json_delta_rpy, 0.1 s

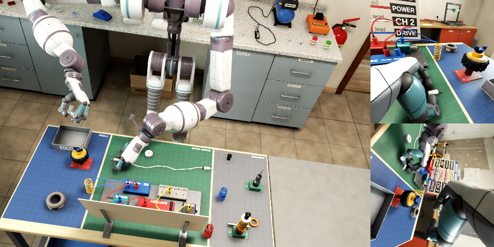R 571 -375 207, 72 -38 -58, 47 88 0, 12, tips 24 36 133, 26 81 135, 9 54 92. L 611 -164 1, -2 -58 -81, -100 4 0, 12, tips 24 -36 133, 26 -81 135, 8 -54 93. Base. Camera 1475 116 1293, -67 0 -74, -10 99 10

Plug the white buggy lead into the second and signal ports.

{}
